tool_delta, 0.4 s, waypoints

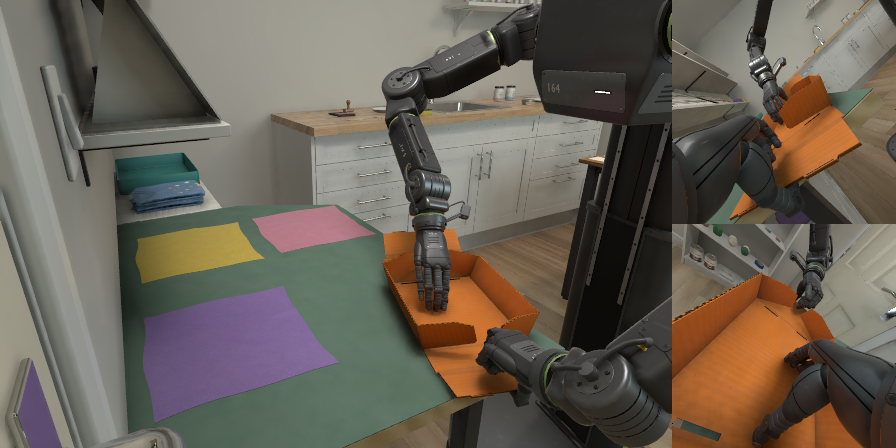R 186 421 706, -1 100 0, -3 0 -100, 81, tips 12 -11 103, 18 89 104, 4 89 105, -10 90 103, -23 86 87. L 230 427 487, -14 89 44, 28 46 -84, 27, tips 13 -12 90, 13 -66 91, 5 -36 62, -8 -34 55, -18 -33 50. Base. Camera 435, 0 37 93, 100 1 0

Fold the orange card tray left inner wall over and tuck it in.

R501499507503501500499t500500500i500500500m500501501r500500500l500502500 L501481477498500500500t500500500i499499499m500500500r500500500l500500500 B500500500
